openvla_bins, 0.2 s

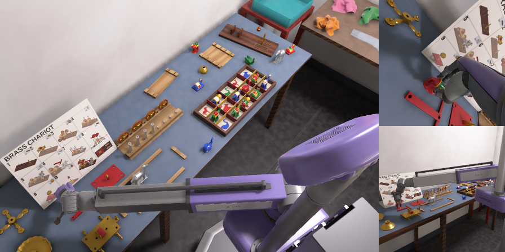R -511 319 1400, 6 46 89, -78 -54 33, 18, tips 15 30 121, 24 64 123, 6 63 123, -8 28 69, -16 31 59. Base. Camera 1405, 5 -57 -82

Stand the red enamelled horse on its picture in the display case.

128 128 128 128 128 128 10 128 128 128 128 128 128 128 128 128 128 128 128 129 127 131 128 128 128
